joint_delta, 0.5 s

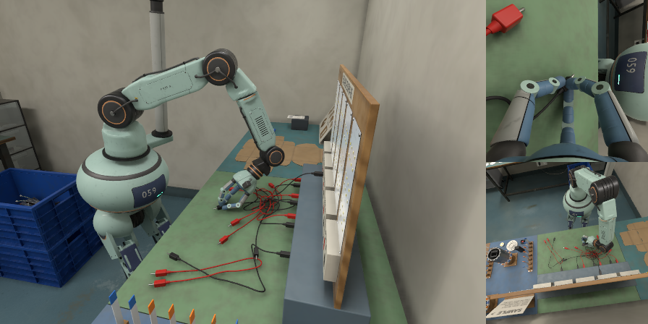R joints -30 57 94 156 -72 51, 319 109 18, -41 -64 -65, -90 19 39, 6, tips 0 -11 145, 5 3 143, -12 10 146. Torso joints 283. Base. Camera 860 -543 556, -52 75 -40, 82 57 -1

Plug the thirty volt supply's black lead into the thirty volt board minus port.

R497484501505486494494t500506497i501502502m507490495 B500500500
